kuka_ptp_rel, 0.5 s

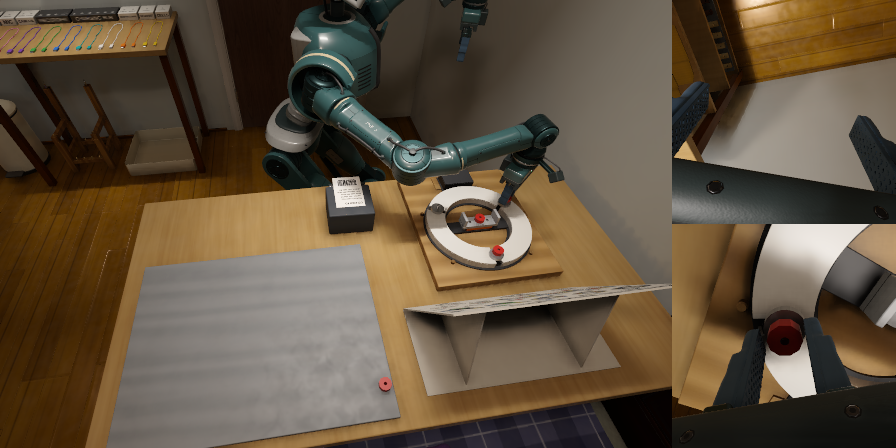R joints 78 33 -65 66 -107 102 56, 582 -259 72, 0 0 -100, -45 -89 0, 32. L joints 126 40 -96 106 -59 99 -114, 389 151 265, 0 0 -100, 0 100 0, 110. Torso joints 258. Base. Camera 321 -1083 792, -16 63 -76, 96 27 1

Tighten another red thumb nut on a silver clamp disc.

R: PTP_REL {A1 2.25, A2 0.63, A3 -4.38, A4 -0.10, A5 3.06, A6 -1.90, A7 -61.78}
